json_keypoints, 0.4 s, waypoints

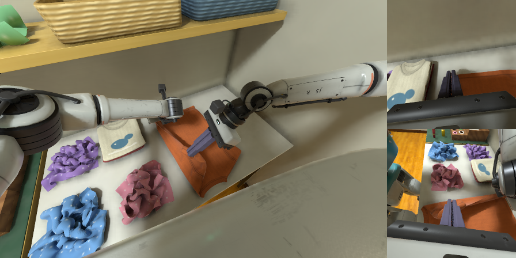R 342 -92 910, 4 63 -78, 100 -7 0, 3. L 624 1 843, 67 27 -69, 26 -96 -12, 3. Base. Head -20 52. Camera 141 -26 1310, 58 -21 -79, -34 -94 0
{"right": {"points": [337.2, -167.7, 1003.1, 331.0, -91.3, 910.1, 353.9, -93.0, 910.0]}, "left": {"points": [544.2, -31.7, 926.3, 627.2, -10.4, 841.5, 621.2, 11.8, 844.4]}, "base": [0.0, 0.0, 0.000], "head": [-0.347, 0.909]}

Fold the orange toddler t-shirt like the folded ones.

{"right": {"points": [349.9, -197.6, 975.1, 335.8, -122.9, 881.6, 357.5, -121.9, 881.7]}, "left": {"points": [547.8, -48.5, 917.8, 628.7, -18.3, 833.9, 622.6, 0.8, 837.3]}}
